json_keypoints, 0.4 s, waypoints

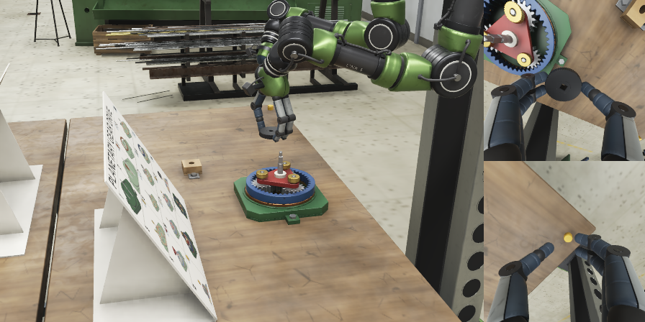R 306 -416 62, 0 0 -100, -81 -59 0, 32, tips 0 -25 145, 12 24 147, -12 24 146. L 492 46 123, 1 -1 -100, 29 -96 1, 49, tips 0 33 145, 12 -33 147, -12 -33 147. Base. Camera 1010 1247 622, -32 -86 -41, -94 35 0
{"right": {"points": [306.1, -416.3, 181.8, 327.0, -400.6, 61.9, 285.4, -431.1, 61.8], "thumb": [0.0, -24.7, 145.1], "index": [11.5, 23.9, 146.6], "middle": [-11.5, 23.9, 146.3]}, "left": {"points": [491.6, 46.9, 243.0, 502.2, 13.3, 123.3, 482.5, 79.2, 122.8], "thumb": [0.0, 32.8, 145.2], "index": [11.5, -32.8, 146.8], "middle": [-11.5, -33.1, 146.6]}, "base": [0.0, 0.0, 0.000]}

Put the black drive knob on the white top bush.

{"right": {"points": [306.5, -416.9, 181.7, 327.0, -400.7, 61.7, 285.5, -431.5, 61.6], "thumb": [0.0, -23.8, 145.0], "index": [11.5, 24.1, 146.7], "middle": [-11.5, 24.7, 147.2]}, "left": {"points": [511.3, 144.2, 263.0, 518.4, 117.4, 143.2, 504.3, 170.0, 142.9], "thumb": [0.0, 19.5, 142.5], "index": [11.5, -21.0, 144.8], "middle": [-11.5, -22.3, 144.6]}, "base": [-0.1, 0.1, 0.000]}
